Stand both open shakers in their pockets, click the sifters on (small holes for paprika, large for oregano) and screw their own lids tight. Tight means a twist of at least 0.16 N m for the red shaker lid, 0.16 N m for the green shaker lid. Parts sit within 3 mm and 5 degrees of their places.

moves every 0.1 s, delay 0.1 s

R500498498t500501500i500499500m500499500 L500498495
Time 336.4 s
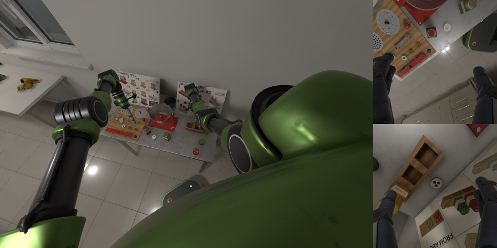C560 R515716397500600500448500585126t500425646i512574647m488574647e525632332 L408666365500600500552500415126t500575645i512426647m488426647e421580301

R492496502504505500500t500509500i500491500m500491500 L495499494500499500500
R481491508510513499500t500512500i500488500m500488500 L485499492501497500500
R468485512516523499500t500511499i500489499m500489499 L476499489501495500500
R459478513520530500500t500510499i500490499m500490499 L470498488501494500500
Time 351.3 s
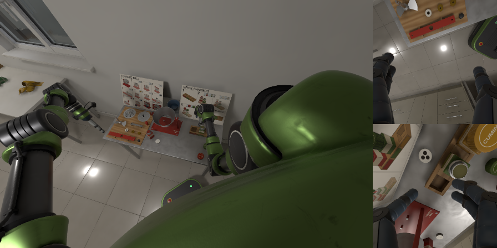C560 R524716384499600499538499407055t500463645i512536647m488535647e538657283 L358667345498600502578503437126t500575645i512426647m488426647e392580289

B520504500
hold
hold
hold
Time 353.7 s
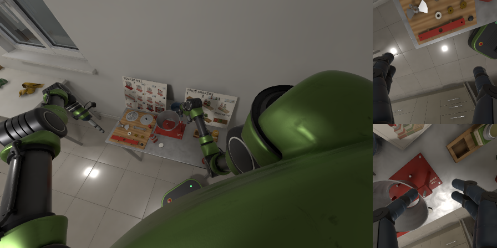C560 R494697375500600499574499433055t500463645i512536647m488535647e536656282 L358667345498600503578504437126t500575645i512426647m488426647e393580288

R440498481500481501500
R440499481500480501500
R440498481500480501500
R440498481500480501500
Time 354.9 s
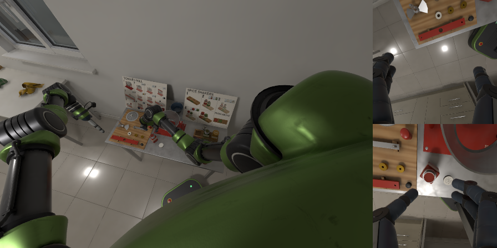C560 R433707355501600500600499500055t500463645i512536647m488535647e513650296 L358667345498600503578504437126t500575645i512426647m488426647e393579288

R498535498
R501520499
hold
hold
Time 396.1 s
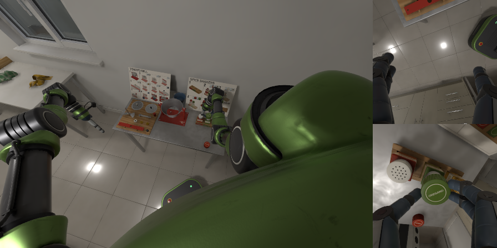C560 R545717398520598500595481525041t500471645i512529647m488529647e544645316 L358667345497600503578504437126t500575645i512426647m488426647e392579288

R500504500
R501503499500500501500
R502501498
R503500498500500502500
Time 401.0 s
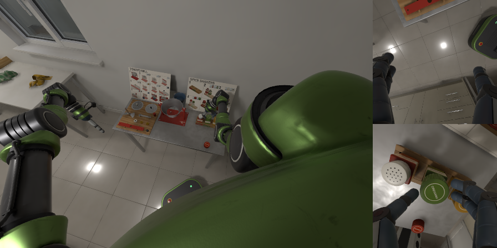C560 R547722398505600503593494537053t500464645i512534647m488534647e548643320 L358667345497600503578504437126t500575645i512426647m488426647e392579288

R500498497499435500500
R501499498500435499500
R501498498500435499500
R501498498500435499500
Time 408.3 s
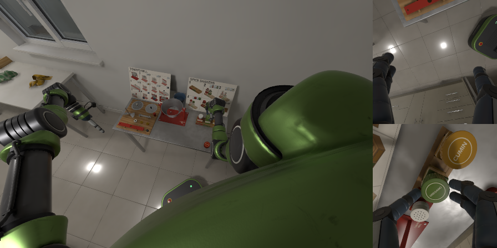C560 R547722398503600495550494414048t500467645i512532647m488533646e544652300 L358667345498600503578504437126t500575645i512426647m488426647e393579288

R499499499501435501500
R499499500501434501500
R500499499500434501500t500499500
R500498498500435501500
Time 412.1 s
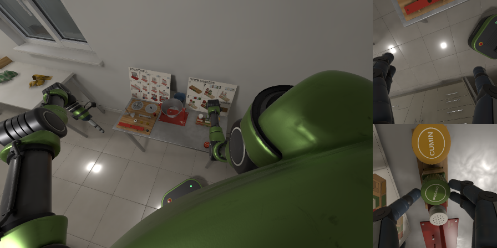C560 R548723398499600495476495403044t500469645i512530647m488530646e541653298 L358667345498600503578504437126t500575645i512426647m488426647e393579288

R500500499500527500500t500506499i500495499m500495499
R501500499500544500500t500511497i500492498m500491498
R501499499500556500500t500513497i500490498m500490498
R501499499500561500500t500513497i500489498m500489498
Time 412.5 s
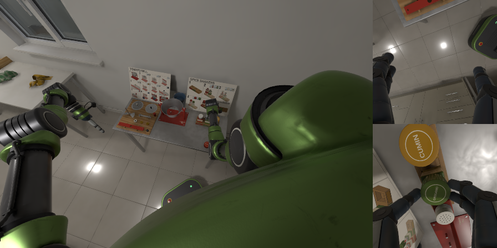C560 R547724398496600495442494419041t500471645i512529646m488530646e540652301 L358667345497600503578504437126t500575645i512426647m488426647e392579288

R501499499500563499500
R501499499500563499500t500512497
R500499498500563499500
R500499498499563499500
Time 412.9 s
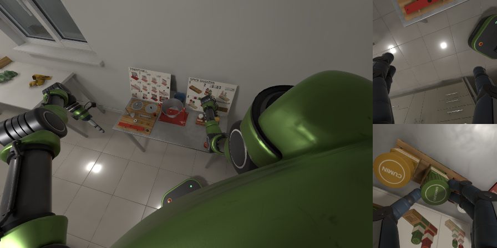C560 R548724398494600499404494473041t500471645i512528647m488529646e539649309 L358667345498600503578504437126t500575645i512426647m488426647e393579288

R500499498499563500500
R500499498499563500500
R500499498499563500500
R500499498499563500500
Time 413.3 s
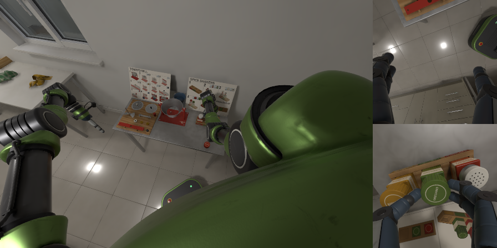C560 R548724398495600504413494549041t500471645i512528647m488529646e539642321 L358667345498600503578504437126t500575645i512426647m488426647e393579288

R500499498499563501500
R499499497499563501500
R499499498499563501500
R499499498499563501500
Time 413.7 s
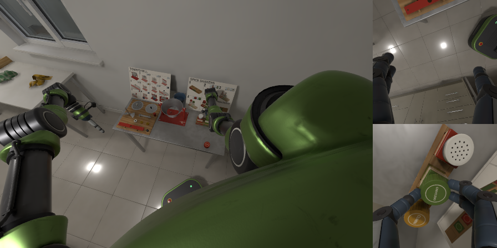C560 R548724398499600506473494596041t500471645i512528647m488529646e542636330 L358667345498600503578504437126t500575645i512426647m488426647e393579288

R500499498500563502500
R500499498500563502500
R500499499501563501500
R499500499501564501500
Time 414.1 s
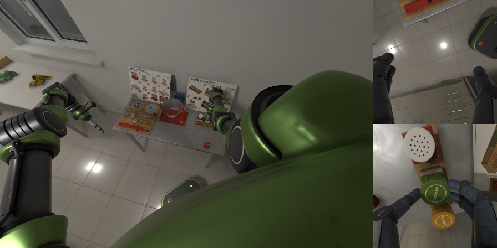C560 R547724398504600504557494582041t500471645i512528647m488529646e547637328 L358667345498600503578503437126t500575645i512426647m488426647e393579288

R499500499501564501500
R499499499501561501500
R499499499501543502500
R499499499501523502500
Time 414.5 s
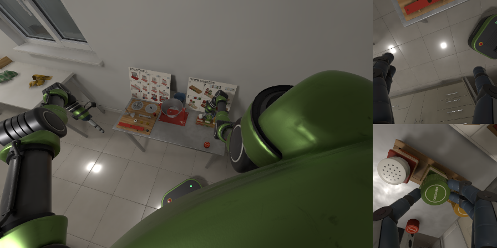C560 R547724398506600501596494527041t500471645i512528647m488529646e548643320 L358667345498600503578504437126t500575645i512426647m488426647e393579288

hold
hold
hold
hold
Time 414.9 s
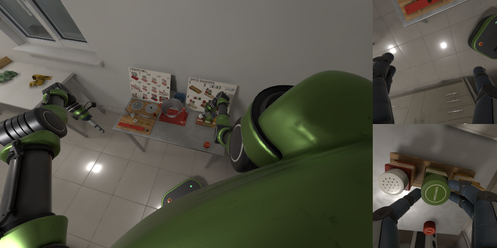C560 R547724398505600500600495507041t500471645i512528647m488529646e548645316 L358667345497600503578504437126t500575645i512426647m488426647e392579288

hold
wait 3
R499498498500509500500
R499498499500519500500
R499498499500525500500
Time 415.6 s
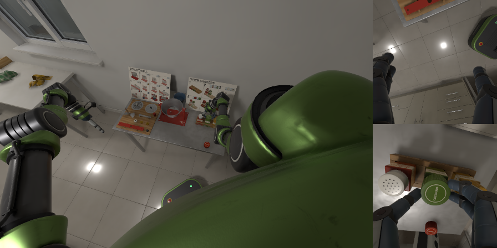C560 R547724398505600500600495498041t500471645i512528647m488529646e548646314 L358667345497600503578504437126t500575645i512426647m488426647e392579288

R500499499500527500500
R500499499500527500500
R500499499501527500500
R500498499501527500500
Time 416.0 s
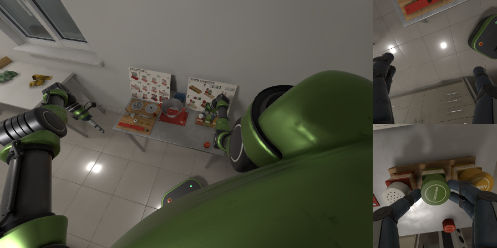C560 R547724398505600498595495469041t500471645i512528647m488529646e547648311 L358667345497600503578504437126t500575645i512426647m488426647e392579288

R500499499501527500500
R500499499500527500500
R500498499500527500500
R500498499500527500500
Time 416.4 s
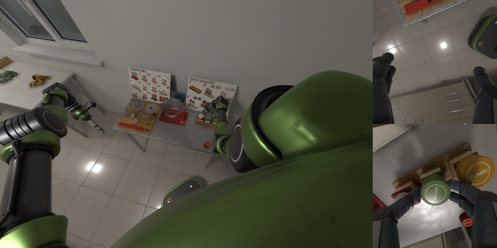C560 R547724398504600496579495439040t500471645i512528647m488529646e546650305 L358667345497600503578504437126t500575645i512426647m488426647e392579288

R500499499501527500500
R500498499501521500500
R500498499501515500500
R500499499500497500500
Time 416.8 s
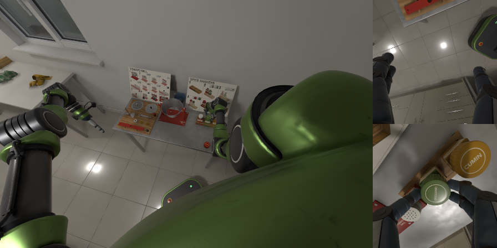C560 R547724398503600496557495418041t500471645i512528647m488529646e545652301 L358667345498600503578504437126t500575645i512426647m488426647e392579288

hold
hold
hold
hold
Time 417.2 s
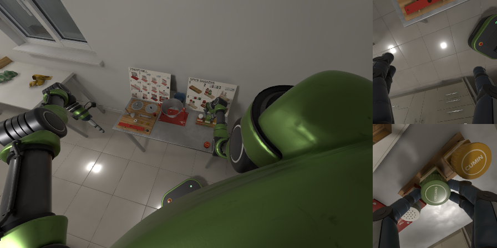C560 R547724398503600496562495422041t500471645i512528647m488529646e545652302 L358667345498600503578504437126t500575645i512426647m488426647e392579288

R500498498t500508498i500493498m500493498
R500497498t500502500i500498500m500498500
R500496499t500499500i500501500m500501500
R500494498t500498500i500502500m500502500
R500486495t500497500i500503500m500503500
R499479490t500496500i500505500m500504500
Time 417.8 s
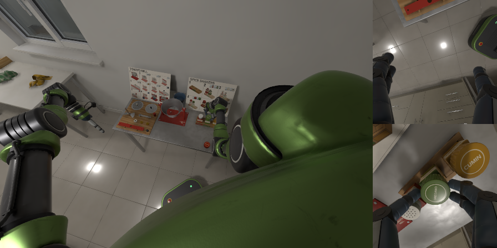C560 R547723398503600496562495422045t500468645i512530647m488531647e545652302 L358667345498600503578504437126t500575645i512426647m488426647e392579288

R498481480500496500500t500491500i500510500m500508500
R496489468500491500500t500493501i500508500
R495503454500485500500
R494513445500480500500
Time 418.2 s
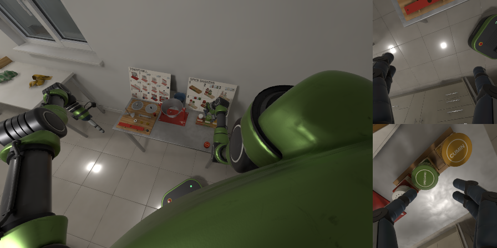C560 R546718388503600496569495428061t500460646i512539647m488538647e544655291 L358667345498600503578504437126t500575645i512426647m488426647e393579288

R494519441500477500500
R494521440500476500500
R494521440500475500500
R493521440499475500500
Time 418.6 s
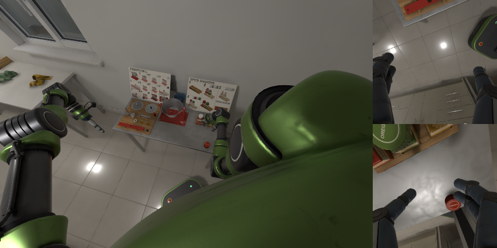C560 R544725367505600498587495452062t500460646i512539647m488539647e541657275 L358667345498600503578504437126t500575645i512426647m488426647e393580288

R494522442499476500500
R494523445500478500500
R496522456500483500500
R497520469500490500500
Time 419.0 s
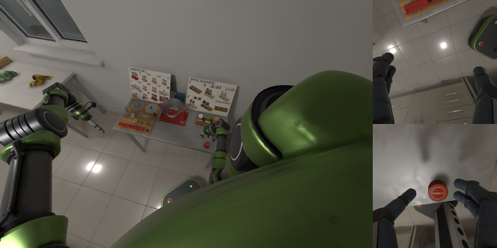C560 R542733349505600499597495475062t500460646i512539647m488539647e539657264 L358667345498600503578504437126t500575645i512426647m488426647e393580288

R499513483499495500500
hold
hold
hold
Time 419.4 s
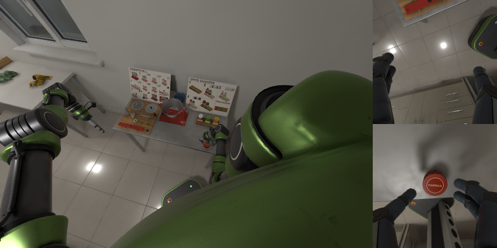C560 R541737343505600499598495482062t500460646i512539647m488539647e538657259 L358667345498600503578504437126t500575645i512426647m488426647e393580288

hold
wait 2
R501500500
hold
hold
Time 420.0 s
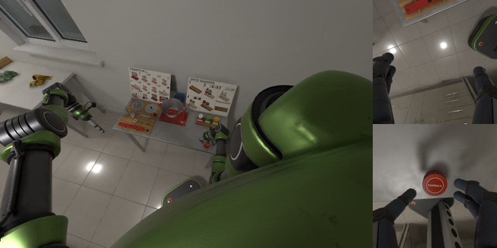C560 R542737343505600499598495482062t500460646i512539647m488539647e538657260 L358667345498600503578504437126t500575645i512426647m488426647e393580288

hold
R500507499t500504500i500496500m500496500
R500514498t500505500i500495500m500495500
R500518498t500505500i500495500m500495500
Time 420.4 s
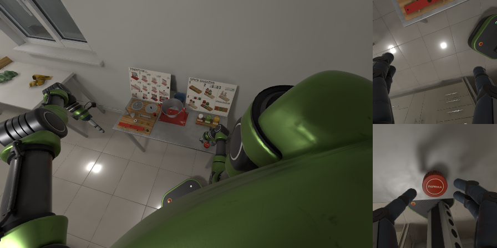C560 R542739343505600499598495482059t500461646i512538647m488537647e538657260 L358667345498600503578504437126t500575645i512426647m488426647e393580288

R501517499t500505500i500495500m500495500
R501511499t500506500i500494500m500495500
Rt500506500i500494500m500495500
Rt500506500i500494500m500495500
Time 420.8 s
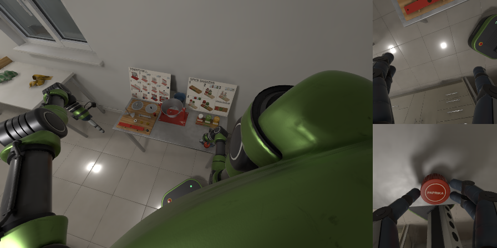C560 R542744343505600499598495482045t500469646i512531647m488531647e538657261 L358667345498600503578504437126t500575645i512426647m488426647e393580288

R500499499t500503500i500494500m500495500
Rt500503499i500497499m500498500
Rt500507498i500495499m500496499
Rt500512496i500493497m500494498
Ri500492498m500493498
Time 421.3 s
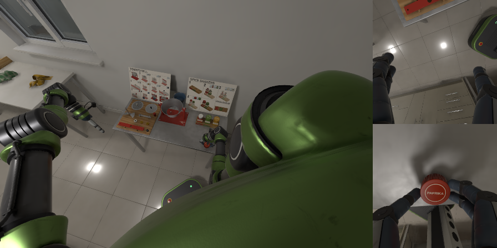C560 R542744343505600499598495482042t500470646i512529647m488529647e538657261 L358667345498600503578504437126t500575645i512426647m488426647e393580288

Rt500511497i500491498m500492498
Rt500510498i500490498m500491498
hold
R500498500
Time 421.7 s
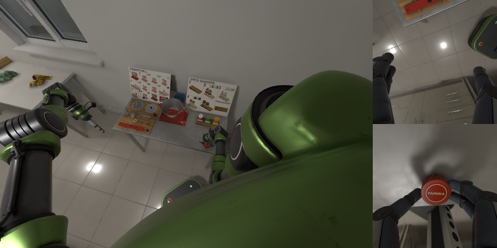C560 R542744343505600499598495482041t500472645i512530647m488530647e538657261 L358667345498600503578504437126t500575645i512426647m488426647e393580288

R499491507
R498482516501499500500
R497473528500494500500
R496469538500487500500
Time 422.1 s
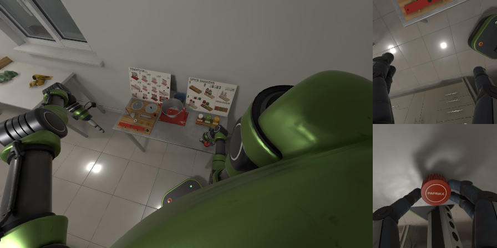C560 R541741346505600499598495482041t500471645i512529647m488529646e539657263 L358667345498600503578504437126t500575645i512426647m488426647e393580288

R495466546500482500500
R494467549500480500500
R494467550500479500500
R494467549500478500500
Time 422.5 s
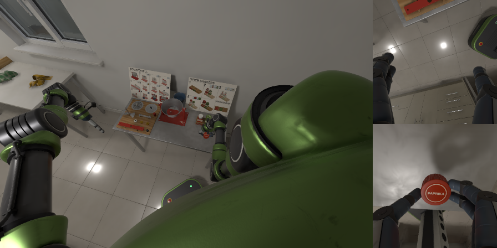C560 R539730361506600500600494501041t500471645i512529647m488529646e541657277 L358667345498600503578504437126t500575645i512426647m488426647e393580288

R494467549500478500500
R494468549500479500500
R494472548499480501500
R494479544499482501500
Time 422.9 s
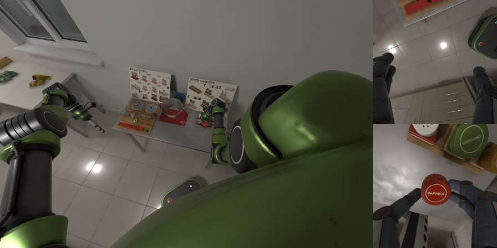C560 R537719379506600502596494528041t500471645i512529647m488529646e543653297 L358667345497600503578504437126t500575645i512426647m488426647e393579288

R495490534500488500500
R497500522501493500500
R499504510
hold
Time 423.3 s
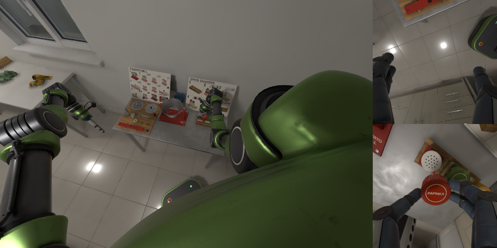C560 R535714393505600502590495544041t500471645i512529647m488529646e543647313 L358667345498600502578503437126t500575645i512426647m488426647e393579287

hold
hold
R500499499
R499499501500500499500t500512497i500489498m500490498
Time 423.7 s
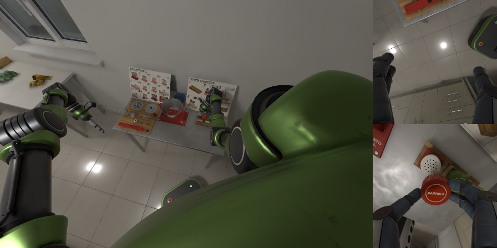C560 R535715394505600503589495545041t500471645i512529647m488529646e543646314 L358667345497600503578504437126t500575645i512426647m488426647e392579288

R492499509500500496500t500513497m500489498
R485499516499500492500
R481503518499500490500
R484506516500500490500i500488497
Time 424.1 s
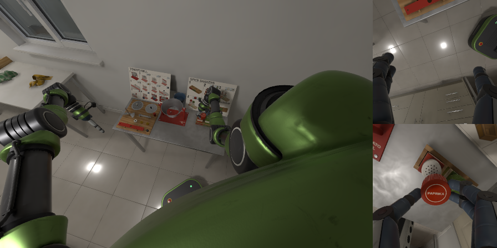C560 R532715398511599502589489545040t500471645i512529647m488529646e540643320 L358667345497600503578504437126t500575645i512426647m488426647e392579288

R490505509
R496502503
hold
hold
